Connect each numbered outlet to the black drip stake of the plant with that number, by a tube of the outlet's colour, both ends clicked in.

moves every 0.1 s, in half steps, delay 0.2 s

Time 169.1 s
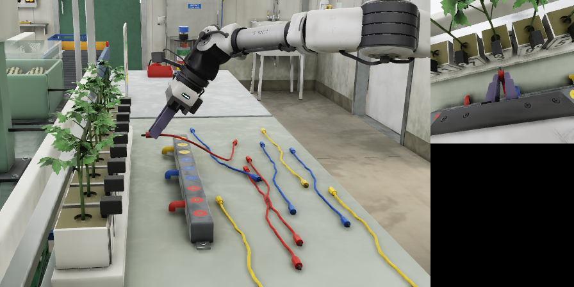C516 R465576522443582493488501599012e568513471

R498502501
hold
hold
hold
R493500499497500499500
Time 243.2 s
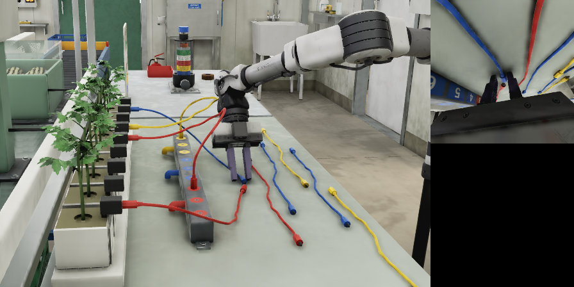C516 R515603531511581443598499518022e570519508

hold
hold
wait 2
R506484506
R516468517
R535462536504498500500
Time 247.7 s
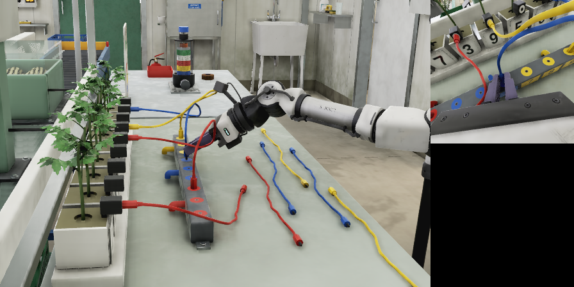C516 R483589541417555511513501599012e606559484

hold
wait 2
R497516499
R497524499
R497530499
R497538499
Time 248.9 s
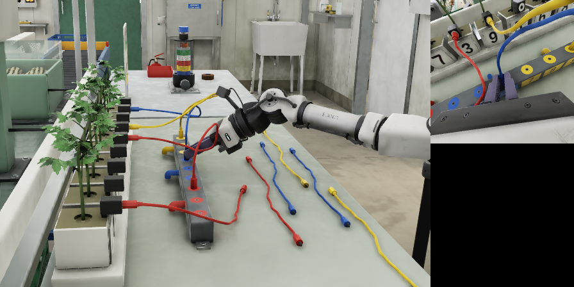C516 R483591541415552511513501599012e608564485

R498504501e488476495
R498500501
hold
hold
R498500501500500500514
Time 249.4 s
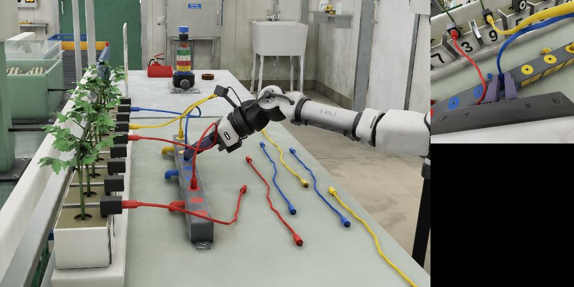C516 R483591541417555510512500599012e607561484

hold
hold
hold
hold
hold
R508492498
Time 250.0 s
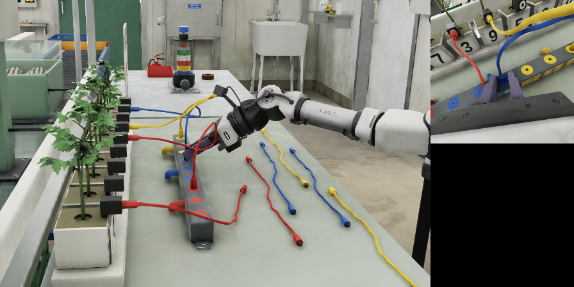C516 R483591541417555510512500599026e606561484

R520480496
R529458496
R529432496
R532408496e513442477
R537390496499500498500e514426475
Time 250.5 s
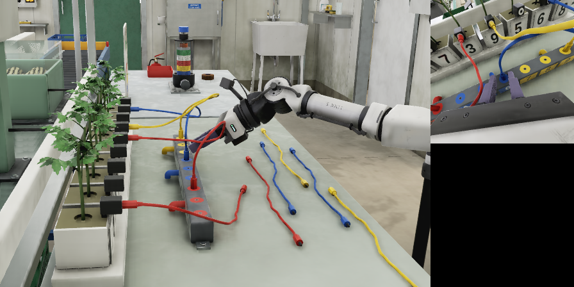C516 R487585540417555510512500599026e609559482

R556392495499500494497e524418473
R581408495499500485500
R601436485498506479500
R609466467497516472500
R599496452495534473500e606450477
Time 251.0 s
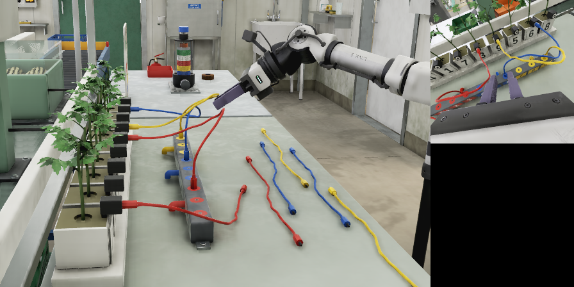C516 R502559539421561510513501599023e615541476

R578516447495552478500
R560526447496566484500
R551532448495576487500e542532498
R545536449494580489500e510534502
R540540451493582490500
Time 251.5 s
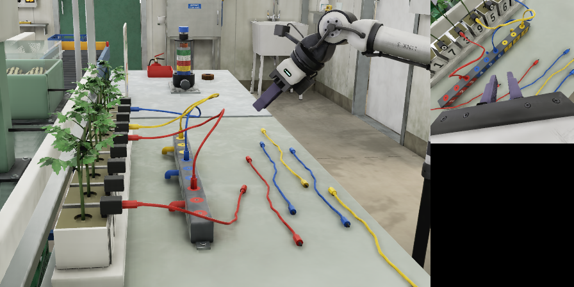C516 R524560526443575534551500586023e637532471

R536544458492582493500
R534548461493582495500
R525556466494582497500
R513574477495580498500
R494592485495574498500
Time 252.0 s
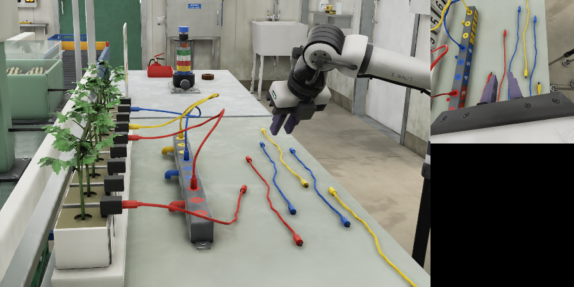C516 R534573514487581558597499522023e630541473

R467604488497558499500
R442598490498540501500
R426570490498520501500
R422540490
R434518492
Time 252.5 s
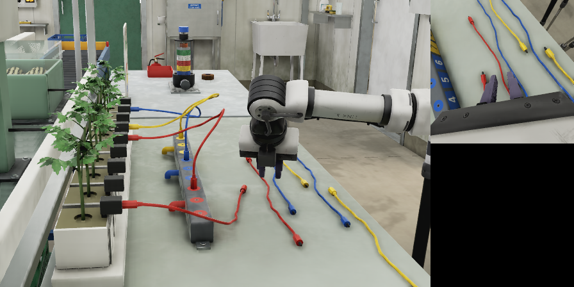C516 R527594511514581557597499477023e612547478

R452508494
R470502495
R485500497
hold
R496500497
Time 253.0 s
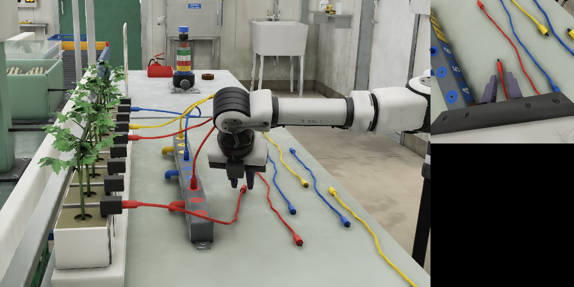C516 R514598510515582556597498477023e596547485

R497500499
hold
hold
hold
R502500508
R504502516
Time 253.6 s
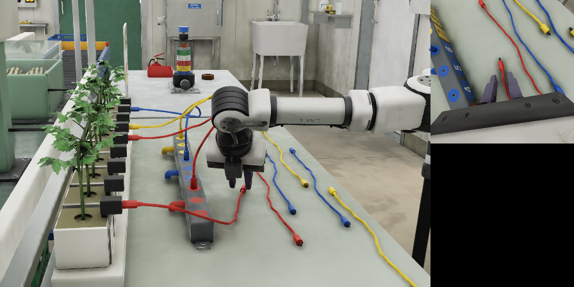C516 R514598509514582556597499477023e595547486

R506506524500498500500
R506510528500496500500
R508518528
R505522522
R504522512
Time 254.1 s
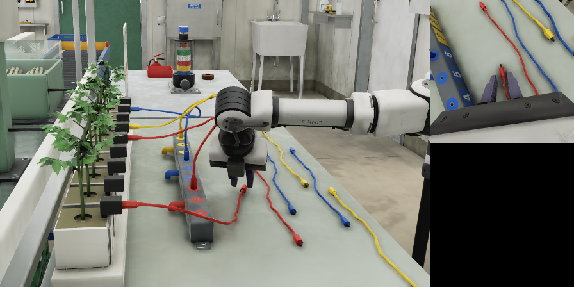C516 R515600515513582556598499479023e598549485

R500518504
hold
hold
R500502500500500500478
hold
hold
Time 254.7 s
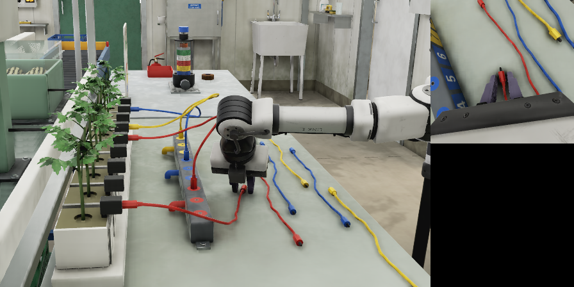C516 R516603517513582556598499479023e598551485

hold
hold
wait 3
R503486494
R513470486498500501500
R536462474496502502500
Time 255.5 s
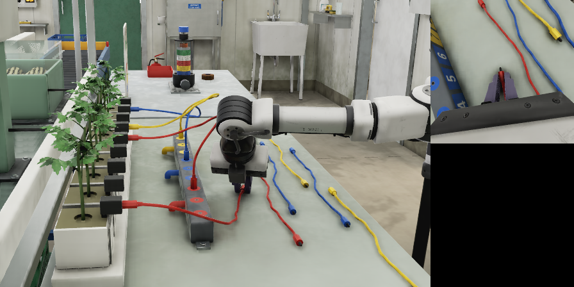C516 R516603517513582556598499479012e598550485

R560464463492504502500
R568452452481510503500
R558434446468520508500
R525418448453528514500
R493412456442534520500
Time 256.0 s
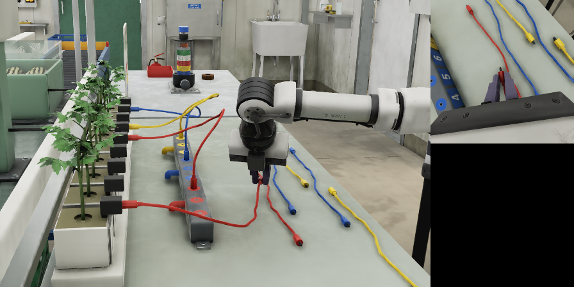C516 R527592508513587547597500474012e611542477

R469418464439538526500
R461432469439538530500
R454444470442538536500
R447454469447538540500
R440462469448538543500
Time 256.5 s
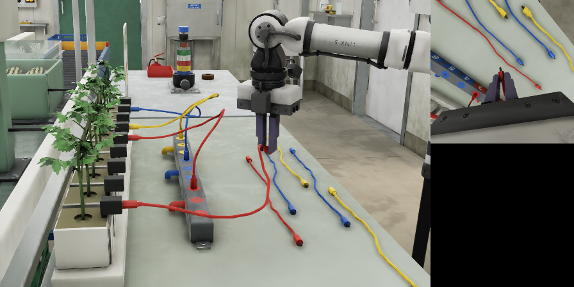C516 R523572497498600495584499445012e612520477

R434468465450538547500
R427480462454538550500
R425498461459538551500
R428538464466532547500
R435572467476526540500e517592489
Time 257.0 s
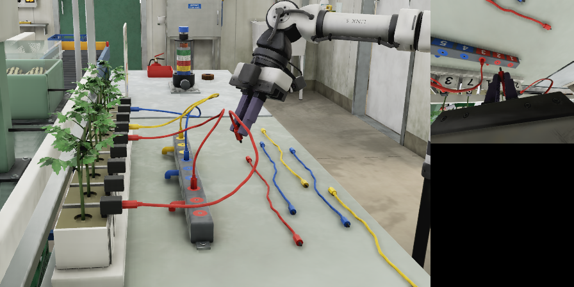C516 R508564489457583464563499422012e617516476

R447586474486516525500
R465580480494508514500
R478562489
R489546492
R494526494
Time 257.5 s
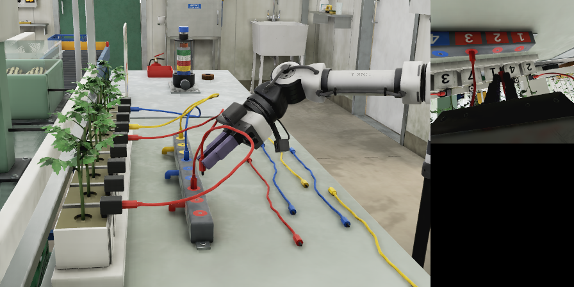C516 R493579482428558462546499411012e620534474

R498514496
hold
R500502500
hold
hold
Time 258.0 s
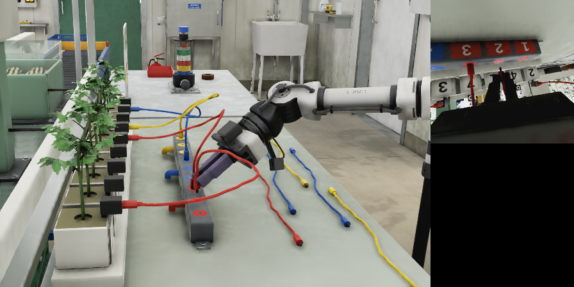C516 R491585481428558462546499411012e618538475

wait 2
R500508500
R500516500
R500516500
R500512500
R500512500
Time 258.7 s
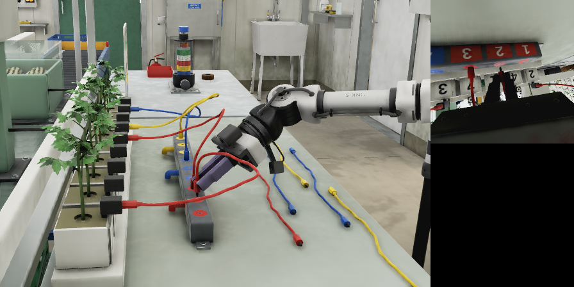C516 R491588481428558462546499411012e618540475

R500514500
R500518500
R500526500
R500532500
R500536500501500497500
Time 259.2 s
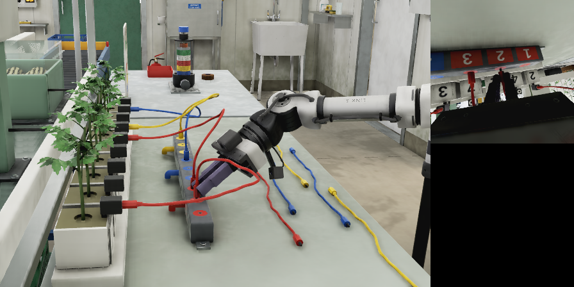C516 R491590481427557462546499411012e618541475

R499540498
R499544498
R499544498
R499540498
R499522498
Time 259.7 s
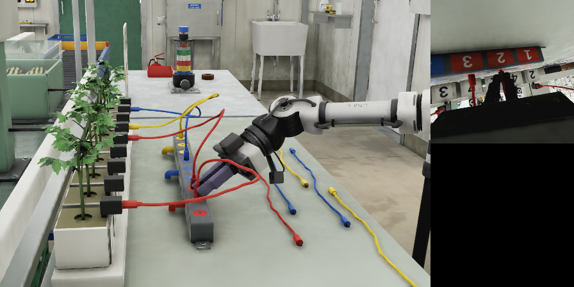C516 R491590481425554461546499411012e619544475

R499504498
R499500498
hold
hold
hold
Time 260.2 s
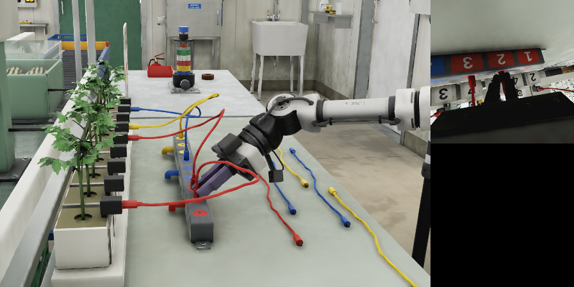C516 R491591481428557462546499411012e618542475

hold
R499498498
hold
hold
R499498498500500500514
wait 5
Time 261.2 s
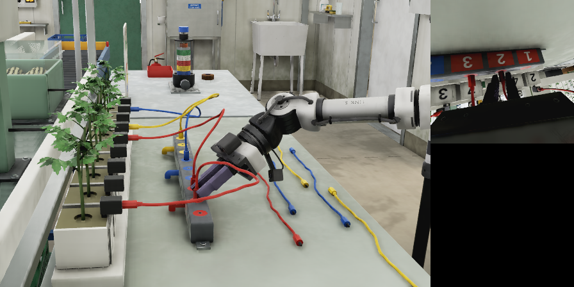C516 R491591481428558462546499411023e618541475

R506494503
R519480510
R525456514
R528428514
R532404517e525446491
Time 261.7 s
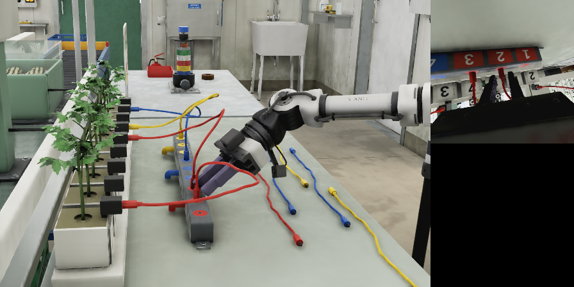C516 R493588482428558462546499411026e619540475

R541388521502498499500
R558394532503496494497
R580410543507492487500
R586438542513480477500
R573466531523462467500
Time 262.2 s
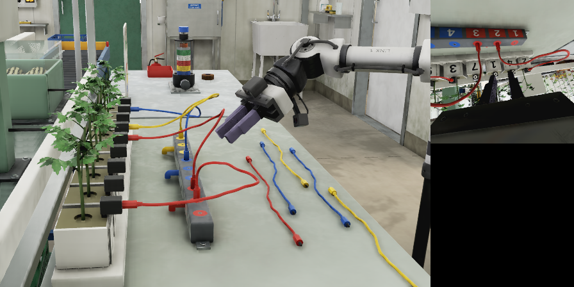C516 R507561489431561461549499413026e629521472

R553488515531446461500e446454518
R533500498537434462500e429474520
R521506489538428469500e429490520
R517508484539426475500e437502518
R514508484540426481500
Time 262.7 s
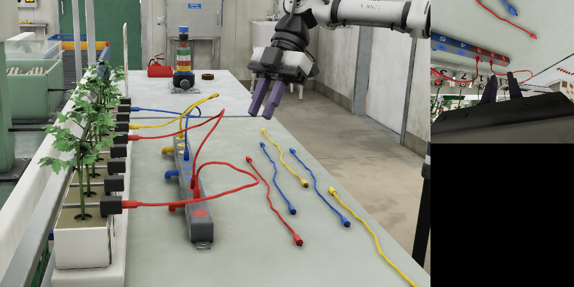C516 R520556492468585458580500440023e621511476

R513506482541426487500e472494511
R514506479540426494500e491492505
R514506479538424500500
R514510479537424505500
R514510479535424511500
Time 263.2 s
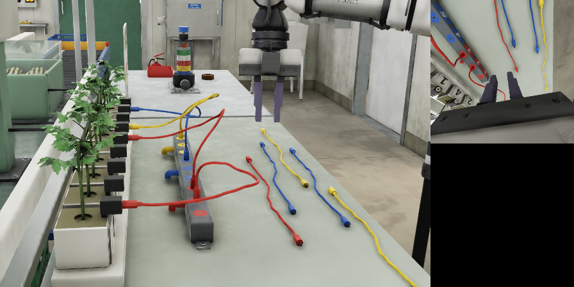C516 R524558487501599483600499503023e611510479

R514508479533424514500
R515508478530422518500
R514510479525422521500
R516512480519420522500
R517510482514420522500
